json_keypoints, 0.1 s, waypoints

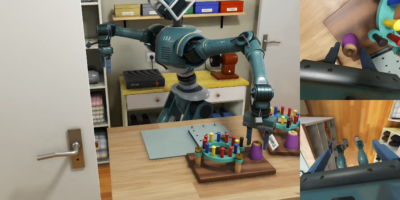R 437 -73 240, 0 0 -100, 0 -100 0, 110. L 81 757 85, 0 0 -100, 51 -86 0, 51. Base. Camera 859 1546 673, -36 -86 -36, -92 40 -3
{"right": {"points": [437.2, -72.8, 359.9, 437.2, -7.7, 240.0, 437.1, -137.7, 239.8]}, "left": {"points": [80.9, 756.6, 204.5, 99.0, 726.4, 84.4, 62.8, 787.8, 84.6]}, "base": [0.0, 0.0, 0.000]}

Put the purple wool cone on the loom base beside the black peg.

{"left": {"points": [81.7, 757.4, 238.8, 99.2, 726.5, 118.7, 62.9, 787.9, 118.8]}, "base": [-0.2, 1.0, 0.000]}
